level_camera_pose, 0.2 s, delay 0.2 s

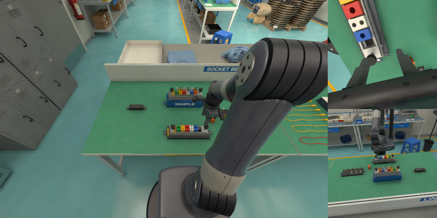R 235 591 400, 0 100 0, 0 0 100, 56. Base. Head 0 52. Camera 713, 0 78 62, 100 0 0
R559648350500600500500500600056 B500500500 E500500

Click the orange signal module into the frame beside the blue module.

R578654363500600500499500600056
